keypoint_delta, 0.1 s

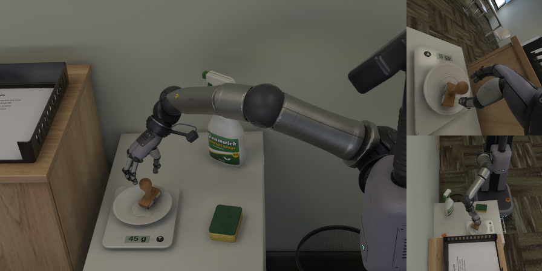R -220 1041 1269, -8 100 2, -82 -6 -57, 48, tips 13 9 105, 20 69 105, 6 69 106, -8 34 55. Camera 1158, -4 59 80, 100 7 0

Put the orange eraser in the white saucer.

R500483529493495520496499532t500501500i500500500m500500500r500500500
